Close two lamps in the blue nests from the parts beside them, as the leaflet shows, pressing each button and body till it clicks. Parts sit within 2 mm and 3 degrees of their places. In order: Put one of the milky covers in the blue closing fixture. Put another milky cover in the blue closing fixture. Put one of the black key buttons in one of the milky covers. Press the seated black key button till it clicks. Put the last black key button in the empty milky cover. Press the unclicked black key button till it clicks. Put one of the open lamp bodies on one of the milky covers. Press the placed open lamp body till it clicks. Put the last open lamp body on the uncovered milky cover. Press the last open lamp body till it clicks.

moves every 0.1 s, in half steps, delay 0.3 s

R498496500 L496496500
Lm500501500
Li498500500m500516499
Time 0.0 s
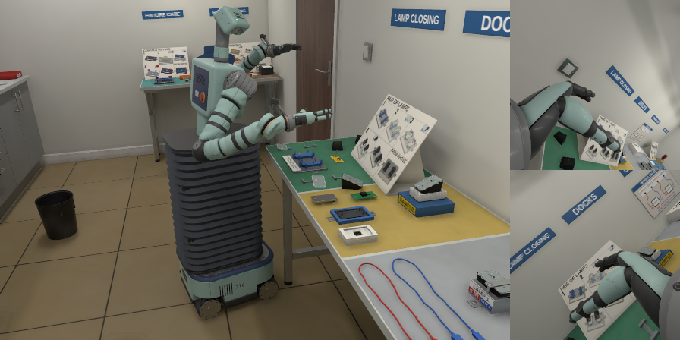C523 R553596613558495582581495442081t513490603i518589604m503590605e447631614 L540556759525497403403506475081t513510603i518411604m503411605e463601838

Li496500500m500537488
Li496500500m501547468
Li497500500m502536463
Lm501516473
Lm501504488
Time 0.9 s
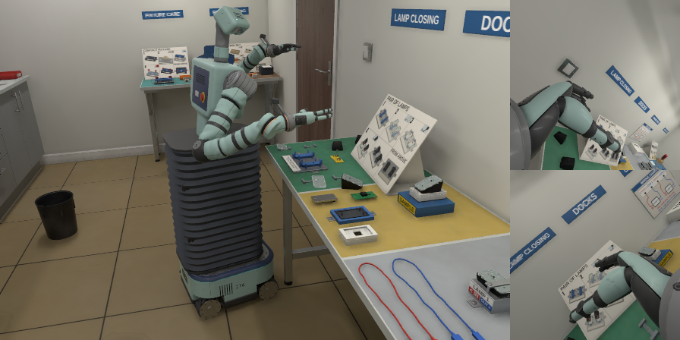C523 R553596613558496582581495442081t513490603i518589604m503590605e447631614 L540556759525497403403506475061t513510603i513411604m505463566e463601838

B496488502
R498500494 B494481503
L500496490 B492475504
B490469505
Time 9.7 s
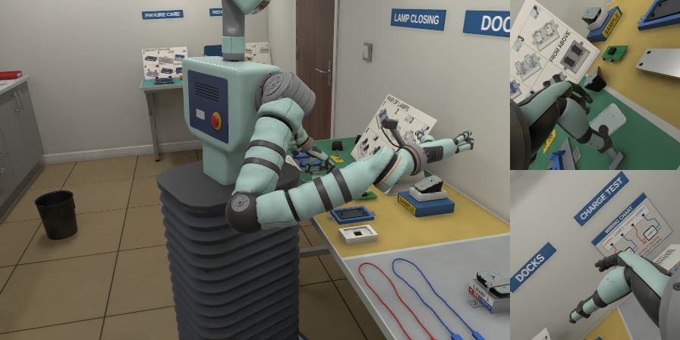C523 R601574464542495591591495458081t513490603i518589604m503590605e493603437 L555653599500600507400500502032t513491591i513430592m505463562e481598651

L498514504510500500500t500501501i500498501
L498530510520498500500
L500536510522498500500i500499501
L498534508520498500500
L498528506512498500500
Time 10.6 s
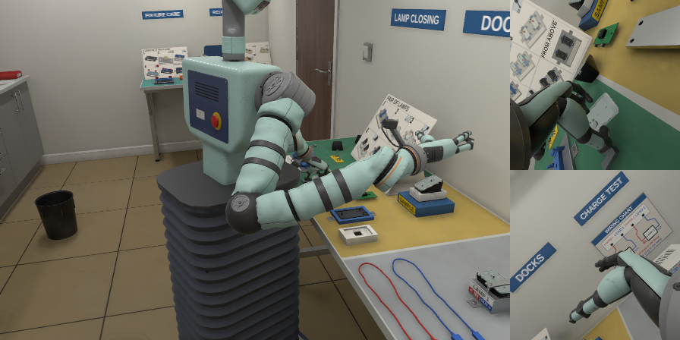C523 R601574464542495591591495458081t513490603i518589604m503590605e493603437 L554663602500597523400500500034t513492592i513429593m505463562e482604646

Lt500497498i500503498
Lt500495498i501508498
Li501510499
Lt500497499i500501499
Lt500497499i500501499m500500499
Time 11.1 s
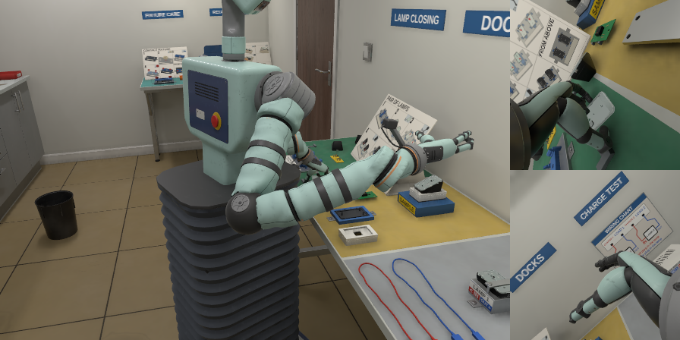C523 R601574464542495591591495458081t513490603i518589604m503590605e493603437 L554664602500597523400500500031t513491592i513431592m505463562e482604646

Lt500495499i500503498m500500497
L498498500
L498498492i501505499m500500497
L498496482m500500497
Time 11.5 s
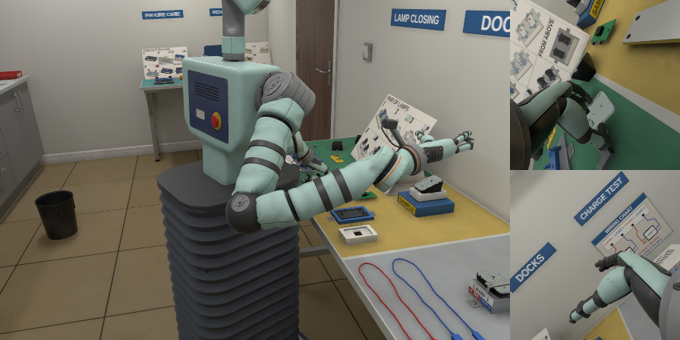C523 R601574464542495591591495458081t513490603i518589604m503590605e493603437 L554664602500597523400500500027t513488590i513433591m505463562e482604646

L500496480
L500498480e510504490
L498498482494500500500m500500497
L498498484486500500500
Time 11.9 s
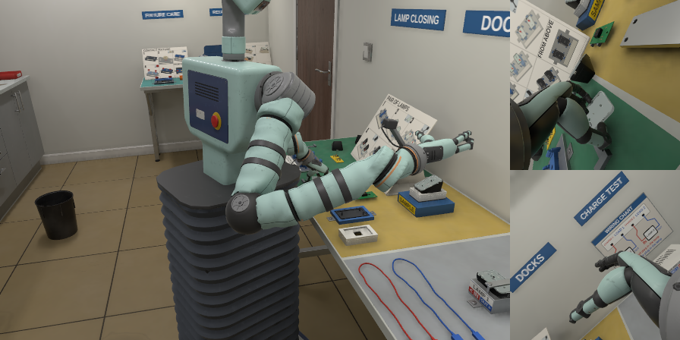C523 R601574464542495591591495458081t513490603i518589604m503590605e493603437 L554664599500597523400500500027t513487590i513433591m505463558e483606644

L500498490478500500500
L500498496476500498500t500498500i500504500
L498498500484500498500t500499500i500501500
L498498500494500500500t500501500i500499500m500500501
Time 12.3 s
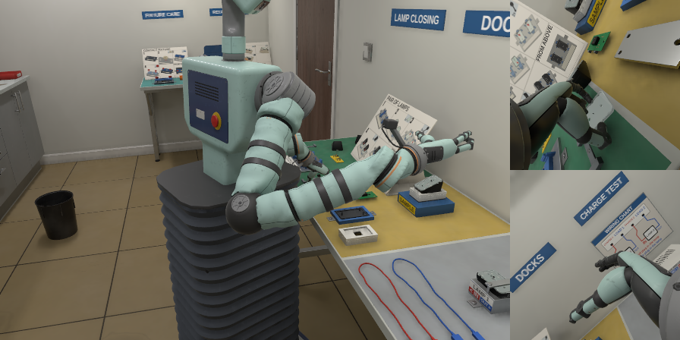C523 R601574464542495591591495458081t513490603i518589604m503590605e493603437 L554664595500599516400500500027t513487590i513433591m505463555e483606644

Lt499501500
Lt498502500i500498500
Lt500503501i500498502
Lt501504502i500497503
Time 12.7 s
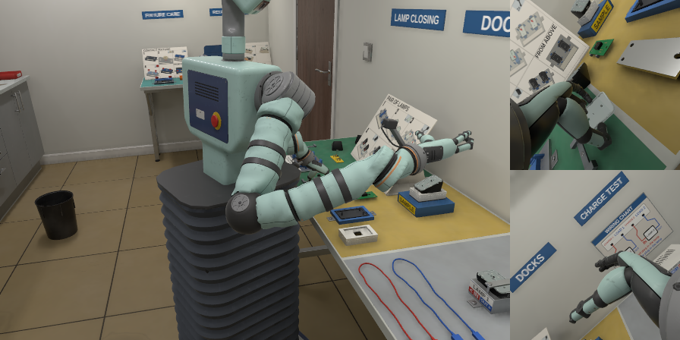C523 R601574464542495591591495458081t513490603i518589604m503590605e493603437 L554664594500600507400500500028t513488591i513432592m505463555e481605645

Lt502503502i500498502m500500502
Lt501502501m500500504
Lm500500503
hold
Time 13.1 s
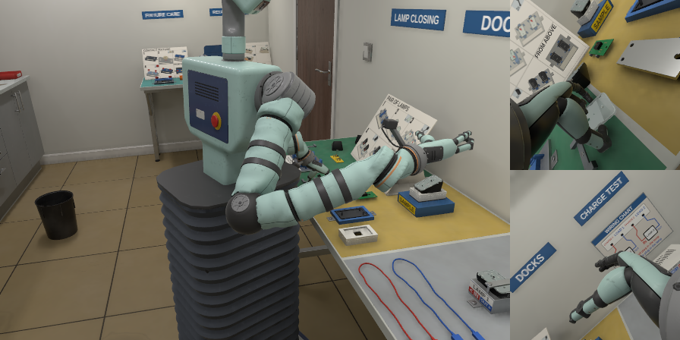C523 R601574464542495591591495458081t513490603i518589604m503590605e493603437 L554664594500600507400500500032t513491592i513429593m505463556e481605645

Lt499500500
hold
Li499498500
hold
Lt500498499i500502498m500500503
L498498502500504500500t501491498i501508498
L498496500500506500500t500494499i500501500
L498496500t500497499i500502500m500500499
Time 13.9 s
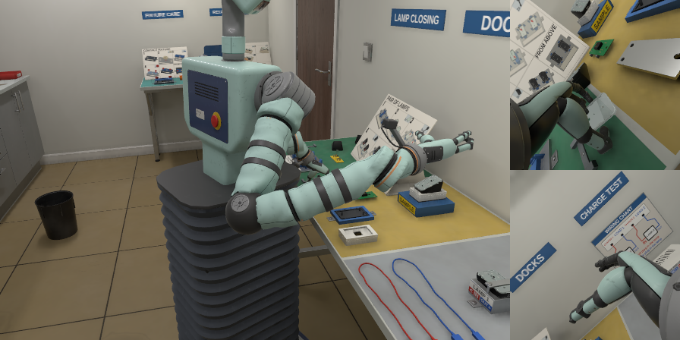C523 R601574464542495591591495458081t513490603i518589604m503590605e493603437 L554664594500600507400500500034t513493593i513428593m505463559e481605646

Li500502500m500500497
Lt500498499i501505498
Lm500500497
L498498494t500496499i500505498m500500497
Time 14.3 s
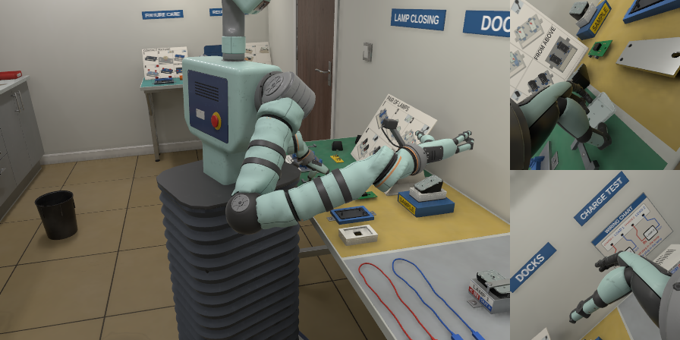C523 R601574464542495591591495458081t513490603i518589604m503590605e493603437 L554664594500600507400500503028t513488591i513431593m505463561e481604646

L498498488i500503499m500500498
L498496492t500499500i500501500m500500501
L498496498t500501500i500499500m500500502
Lt499502500i500499500
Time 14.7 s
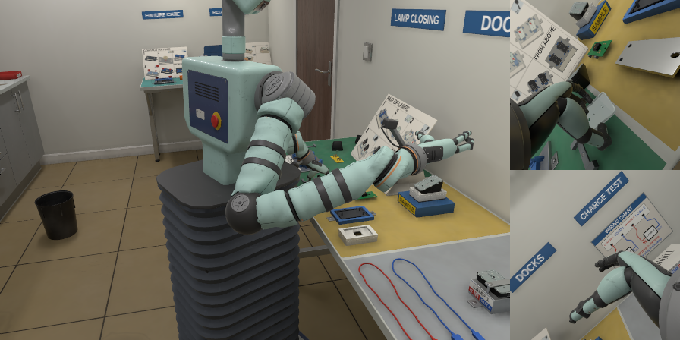C523 R601574464542495591591495458081t513490603i518589604m503590605e493603437 L554664594500600507400500503027t513488591i513433591m505463558e482605646

Lt499503500i500498500
Lt500503501i500498501
hold
Lm500500502
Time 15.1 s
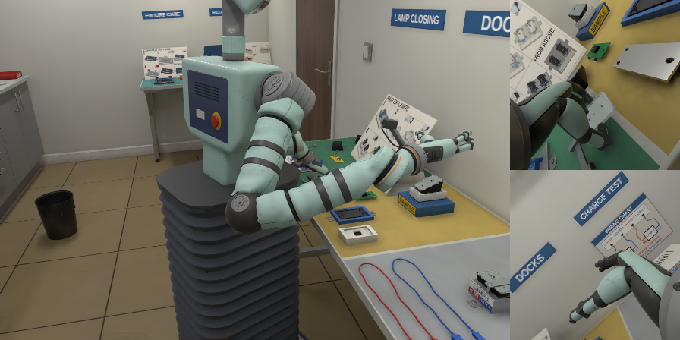C523 R601574464542495591591495458081t513490603i518589604m503590605e493603437 L554664593500600507400500503029t513489591i513432591m505463559e482605645

Lm500500503
hold
Lm500500502
hold
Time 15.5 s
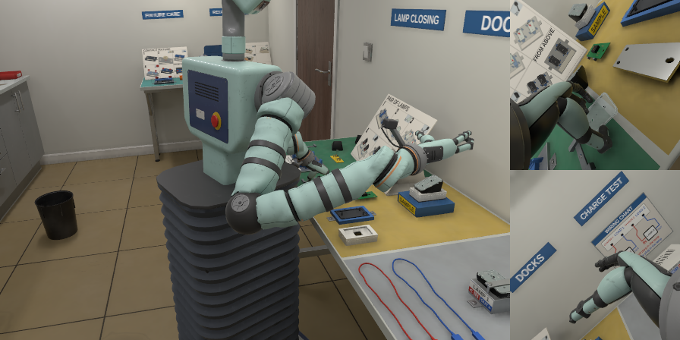C523 R601574464542495591591495458081t513490603i518589604m503590605e493603437 L554664593500600507400500503033t513492592i513430592m505463560e482605645

hold
L498500500500502500500
L498502498500504500500
hold
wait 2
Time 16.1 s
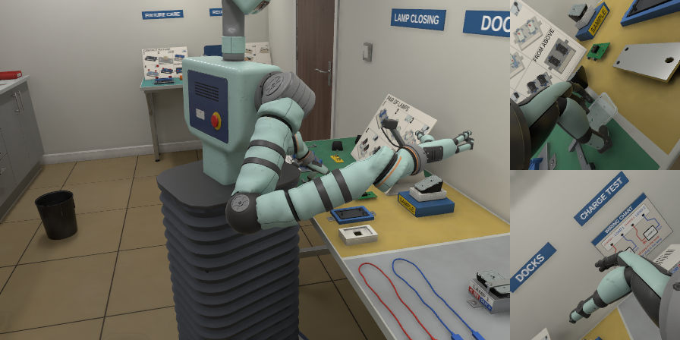C523 R601574464542495591591495458081t513490603i518589604m503590605e493603437 L554664592500600507400500504033t513492592i513430592m505463562e482605645

hold
Li500500499
hold
L498498500
L498498500
Li500500501
L498500500
L498504500
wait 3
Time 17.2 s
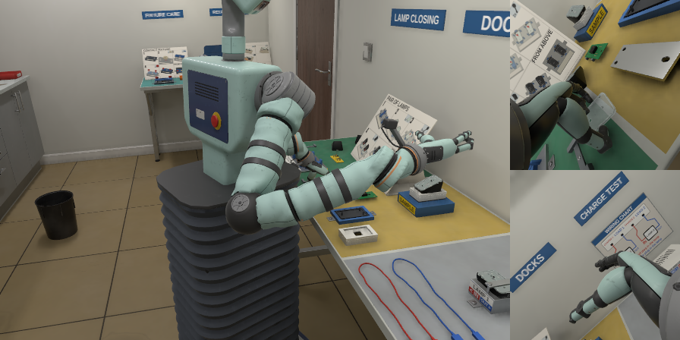C523 R601574464542495591591495458081t513490603i518589604m503590605e493603437 L554665592500600507400500505033t513492592i513430592m505463562e482605645

hold
hold
Lt501495499i501505500
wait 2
Lt500496500i500505500
L496502502t500498500i500502500
Lt500496499i501504499m500500498
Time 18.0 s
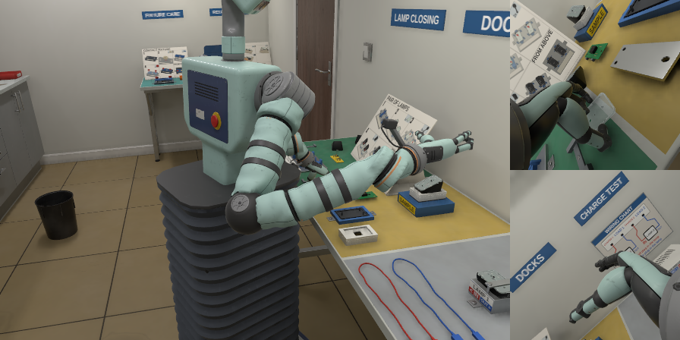C523 R601574464542495591591495458081t513490603i518589604m503590605e493603437 L554665592501600507400500504028t513488591i513432591m505463562e482605645

L496498502m500500497
L498490502
L498482502i500504500m500500497
L498478502t500497500i500504500e508486508
L500472500t500496500i500505500m500500497
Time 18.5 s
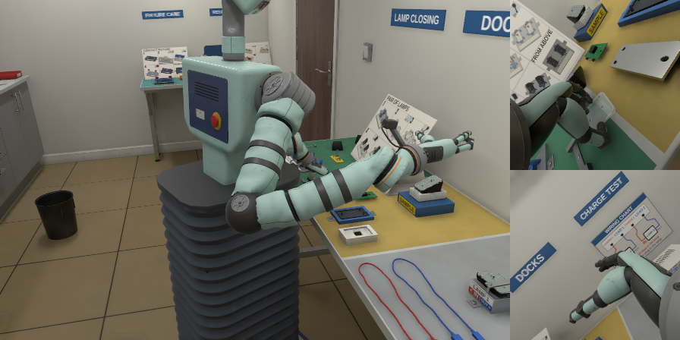C523 R601574464542495591591495458081t513490603i518589604m503590605e493603437 L554664592500600507400500505026t513486590i514433591m505463560e482605645

L500468500
L498474500
L498486502t501495499i501505499m500500498
hold
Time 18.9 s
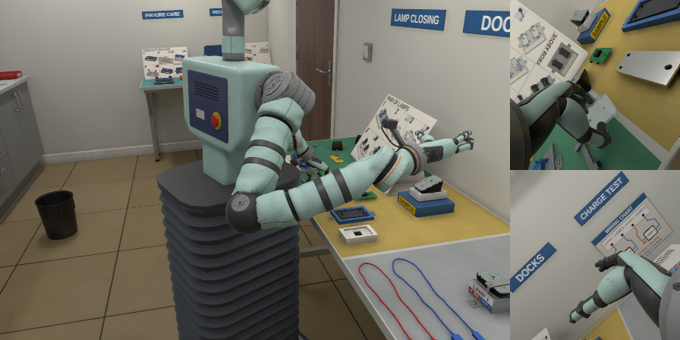C523 R601574464542495591591495458081t513490603i518589604m503590605e493603437 L554659592500600507400500505026t513486591i513434592m505463557e483603647

hold
L498498500t500495499m500499498
L498486500
L500464502500502500500
L504448506
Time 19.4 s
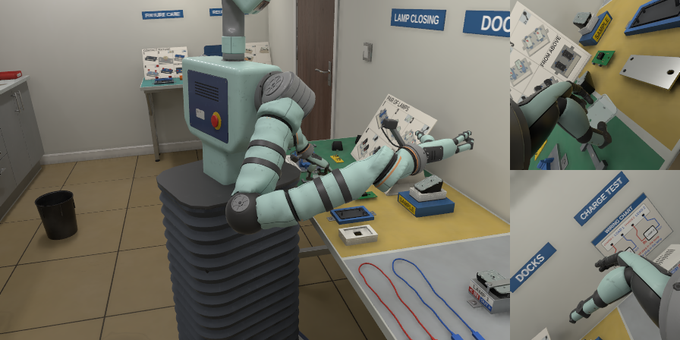C523 R601574464542495591591495458081t513490603i518589604m503590605e493603437 L554657592500600507400500505025t514486591i513434592m505463555e483602647

L506442508500504498500
L510440512500506498500
L512440516500508498500
L514442518500510496500e510452526
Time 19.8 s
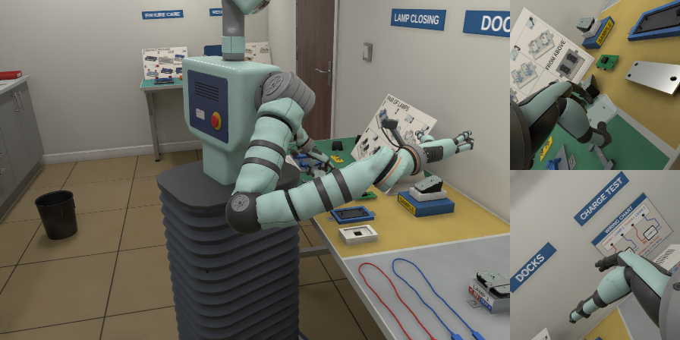C523 R601574464542495591591495458081t513490603i518589604m503590605e493603437 L554649593501600507400500506026t514486591i513434592m505462553e484598650

L518444522500514496500e506450526
L520446526500516496500e500452524
L520448530500516494500e496452524
L520452534502520494500e494452524
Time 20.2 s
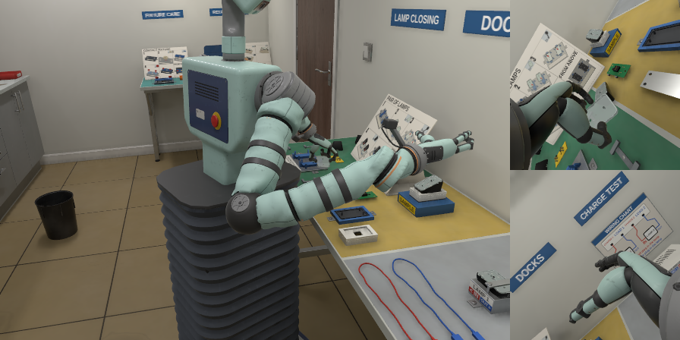C523 R601574464542495591591495458081t513490603i518589604m503590605e493603437 L558637596504600507401503513026t514486591i513434592m505462553e486588655

L522454538502524496500
L523456542502526496500
L519460546502528496500
L517466548502532498500
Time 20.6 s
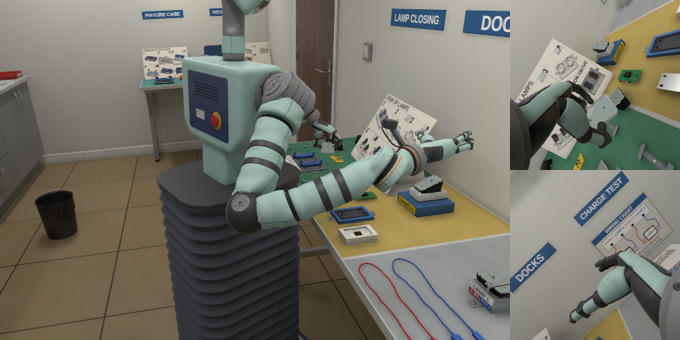C523 R601574464542495591591495458081t513490603i518589604m503590605e493603437 L563626603508599507404506527026t514486591i513434592m505462553e485577660

L513472552502536500500
L509478558502538500500
L503486562502542502500
L495496562502544504500
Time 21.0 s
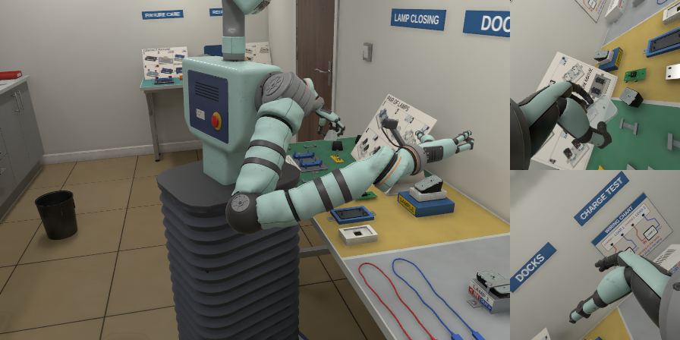C523 R601574464542495591591495458081t513490603i518589604m503590605e493603437 L567619613511599507413507548026t514486591i513434592m505462553e482567664

L487506558500544506500
L479514552498542508500
L473522546498540510500
L469530540498536510500
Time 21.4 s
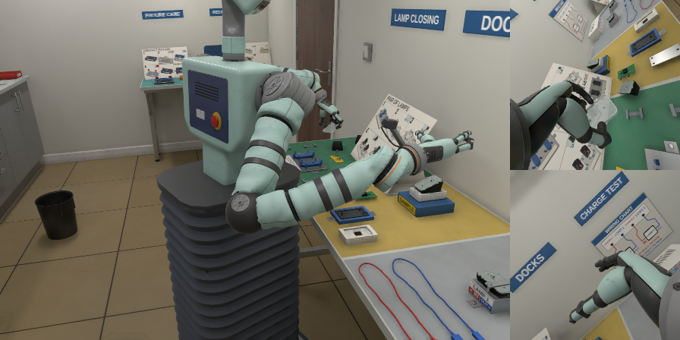C523 R601574464542495591591495458081t513490603i518589604m503590605e493603437 L568617626511599504432504573026t514486591i513434592m505462553e480565665

L468536534498532510500
L468540530498526510500
L468544524498524510500
L468546520498520510500
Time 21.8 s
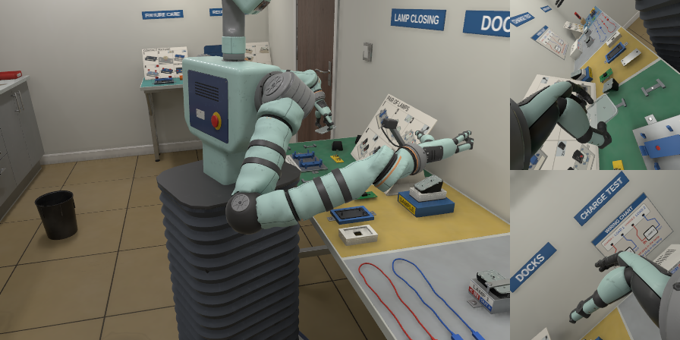C523 R601574465542495591591495458081t513490603i518589604m503590605e493603437 L562623636505600500455502589026t514486591i513434592m505462553e481570664

L472548518498518510500
L474552514498514508500
L476554510500512506500
L480554508500510506500
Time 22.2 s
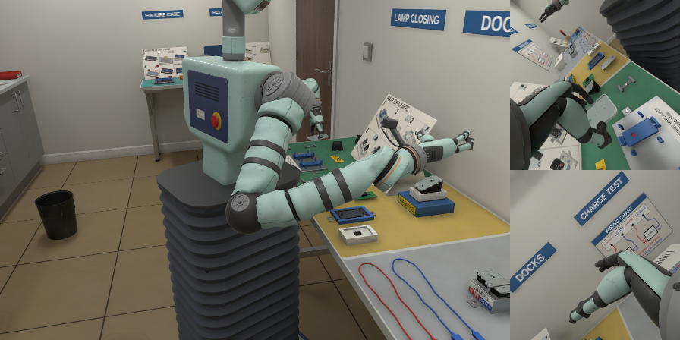C523 R601574465542495591591495458081t513490603i518589604m503590605e493603437 L555634641498600497471502596026t514486591i513434592m505462553e482575662

L484556506500506504500
L488552504500504502500
L494544502
L496530500
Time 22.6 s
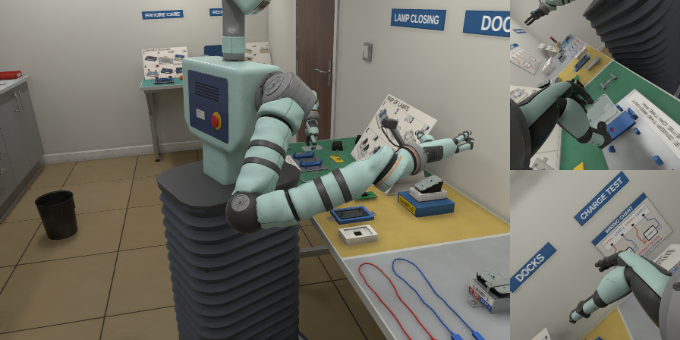C523 R601574465542495591591495458081t513490603i518589604m503590605e493603437 L551645644493600496479502598026t514486591i513434592m505462553e484580660

hold
L498500500
hold
hold
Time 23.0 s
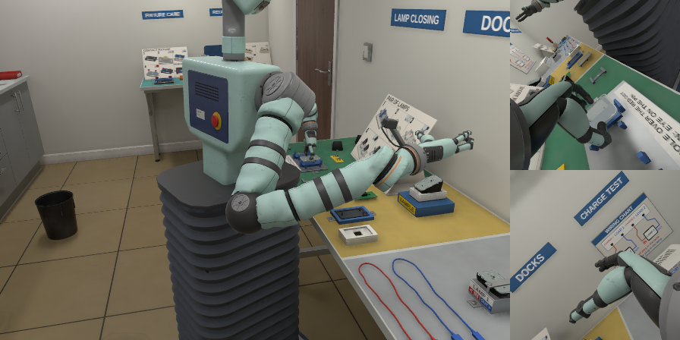C523 R601574465542495591591495458081t513490603i518589604m503590605e493603437 L549655644491600496481502598026t514486591i513434592m505462553e486586657

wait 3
L502502500500502500500
L506508500500504498500
L504510500
L500510500
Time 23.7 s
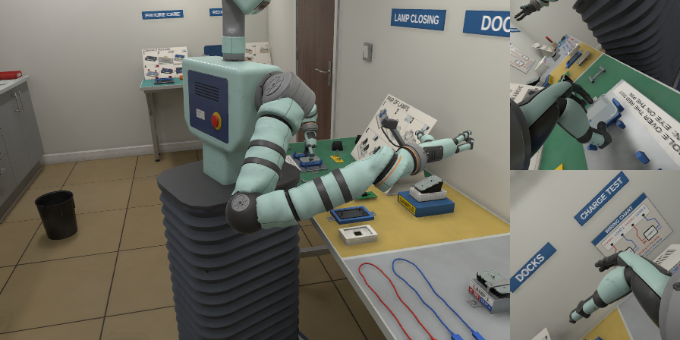C523 R601574465542495591591495458081t513490603i518589604m503590605e493603437 L549655644492600497481502598026t514486591i513434592m505462553e486586656

L498506500
hold
hold
hold
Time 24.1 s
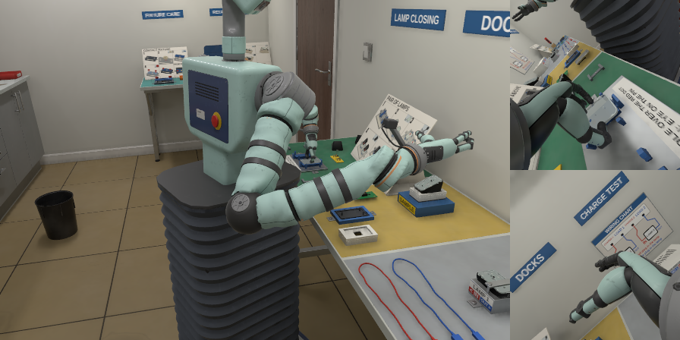C523 R601574465542495591591495458081t513490603i518589604m503590605e493603437 L550658644492600497483502598026t514486591i513434592m505462553e488588655

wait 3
L498498500
L496500502
L496502502
L498502500
hold
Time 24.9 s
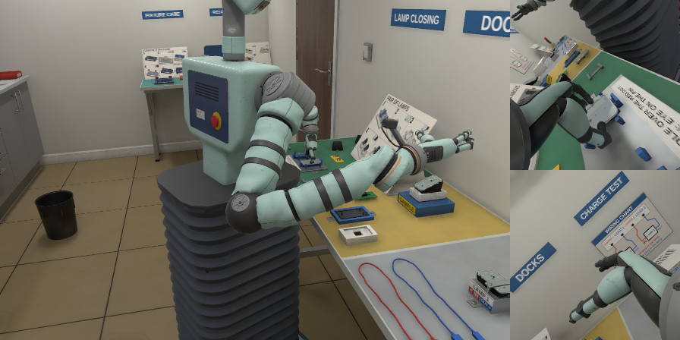C523 R601574465542495591591495458081t513490603i518589604m503590605e493603437 L550658645492600497483502598026t514486591i513434592m505462553e488588655

Lt500497500i500504499
Lt500499500i500501500
Lt500501500i500499500
Lt499501500i500498500
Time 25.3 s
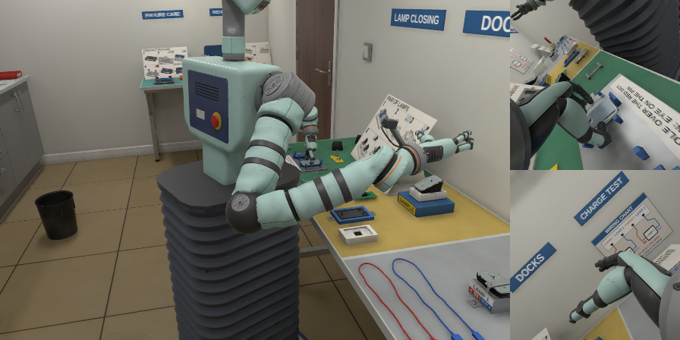C523 R601574465542495591591495458081t513490603i518589604m503590605e493603437 L550659645492600497483502598026t513487591i513434592m505462553e488588654

Lt499502500i500497500
Lt500506503i500494503m500501503
Lt500506503m500500505
Lm500500505
Lm500500505
L498498500m500501504
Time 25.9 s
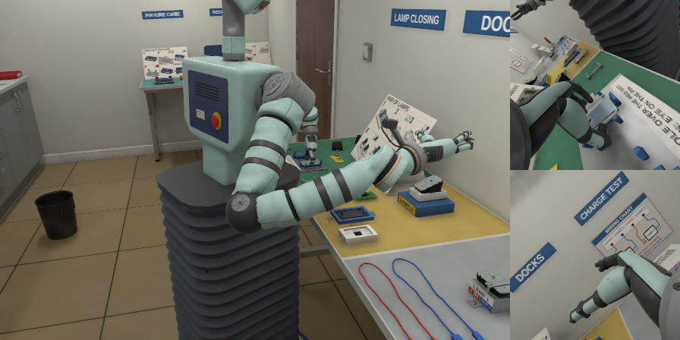C523 R601574465542495591591495458081t513490603i518589604m503590605e493603437 L550659645492600497483502598033t513491593i513428594m505463556e488588654

Lt500501500m500501503
Lm500500502
hold
L498494500t500499498i500503497m500500501
